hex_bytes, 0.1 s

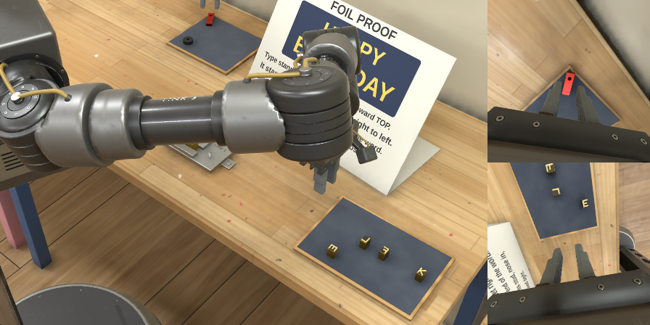R 153 931 878, 1 100 0, -63 0 -78, 23. L -80 997 1565, 0 100 0, 99 0 -11, 26. Base. Camera 1055, 0 71 70, 100 -1 0

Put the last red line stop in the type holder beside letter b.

800800800800800800CAA802802879800800800C46800800800
